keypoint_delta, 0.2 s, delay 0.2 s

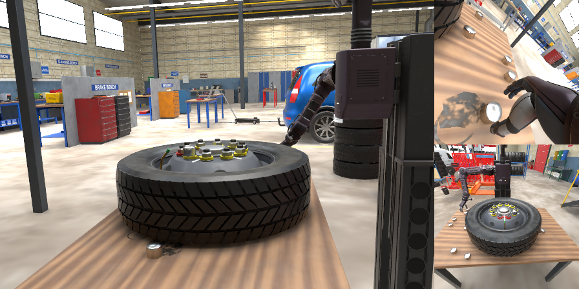R 309 398 1734, 0 100 0, -74 0 67, 59, tips 12 4 105, 20 75 106, 5 75 106, -8 34 55, -18 33 50. Base. Camera 463, -1 17 99, 100 3 0

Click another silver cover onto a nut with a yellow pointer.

R499518501504501496497501503t500499500i500500500m500500500r500500500l500500500 B500500500
